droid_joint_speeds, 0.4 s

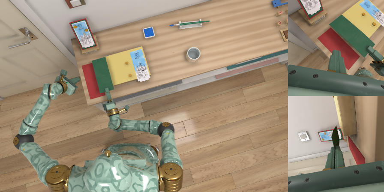R joints 50 6 -92 87 -27 -84 -146, 525 84 63, 97 26 0, 0 0 -100, 1. L joints 55 51 -40 105 -136 84 -26, 571 238 144, 46 -40 -80, -65 -76 0, 0. Torso joints 305. Base. Camera 251 -137 1471, 16 0 -99, -2 -100 -1

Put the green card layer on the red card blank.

[-0.05, -0.47, -0.06, -0.45, 0.07, -0.04, 0.00, 1.00, 0.00, 0.00, 0.00, 0.00, 0.00, 0.00, 0.00, 1.00, -0.001, 0.000, 0.000, 0.000]
